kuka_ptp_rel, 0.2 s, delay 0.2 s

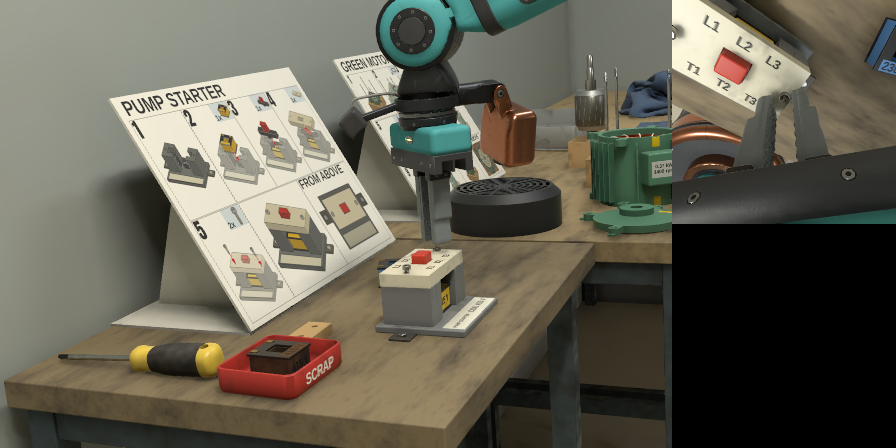R joints 4 5 106 0 69 142, 689 -45 847, -1 0 -100, 55 -83 0, 15. Camera 544 1021 1090, 23 -95 -21, -97 -22 -9

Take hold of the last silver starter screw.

PTP_REL {A1 -0.42, A2 -0.10, A3 -0.35, A4 0.38, A5 0.20, A6 -22.67}
